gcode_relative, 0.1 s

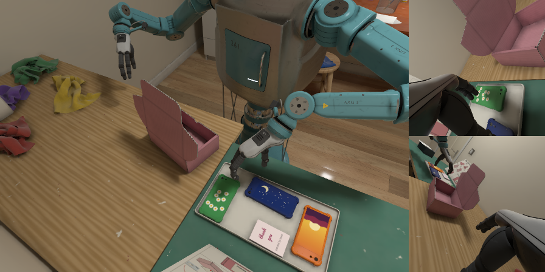R 438 -333 153, 17 20 -97, 62 74 26, 96, tips 15 -12 123, 21 102 126, 4 106 125. L 432 274 91, 13 7 -99, -93 34 -9, 82, tips 15 2 125, 21 -95 125, 4 -95 125. Base. Camera 757 484 664, -42 -52 -75, -73 68 -6

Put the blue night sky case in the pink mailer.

T2 G91 G1 X-1.7 Y10.1 Z-2.2 A-0.8 B0.6 C4.1 S82.1
